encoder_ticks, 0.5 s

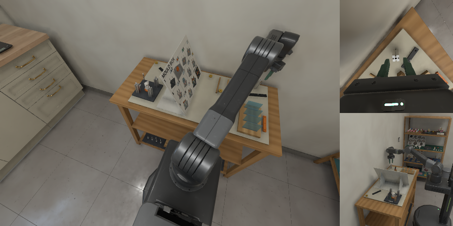R joints 17 76 19 0 85 24, 770 -284 121, 0 0 -100, -66 -75 0, 38. Torso joints 498. Base. Camera -100 24 729, 53 20 -82, 35 -94 0
2241,2917,2262,2050,3014,2325,38,498,0,0,2048

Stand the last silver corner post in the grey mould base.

2239,2926,2275,2050,2992,2327,38,498,0,0,2048
